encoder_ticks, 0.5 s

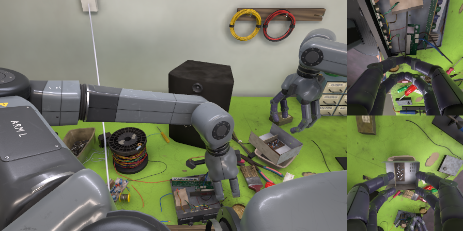R joints 89 53 -87 109 90 -93 -153, 627 -204 172, 0 -1 -100, -87 -49 1, 51, tips 22 -35 176, 22 35 176, -22 35 176, -22 -35 176. L joints 99 51 -115 120 -87 58 65, 430 32 60, 0 -27 -96, 100 -1 0, 0, tips 22 7 174, 22 -8 175, -22 -6 174, -22 6 174. Torso joints 568. Camera 13 193 643, 81 0 -59, 1 -100 1
3065,2650,1058,3287,3074,987,304,51,22,-35,176,22,35,176,-22,35,176,-22,-35,176,3173,2631,743,3412,1055,2705,2783,0,22,7,174,22,-8,175,-22,-6,174,-22,6,174,568

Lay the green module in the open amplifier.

3065,2650,1058,3286,3074,987,304,51,22,-35,176,22,35,176,-22,35,176,-22,-34,176,3159,2627,737,3404,1045,2695,2774,0,21,-23,156,24,36,143,-22,36,143,-22,-36,143,568
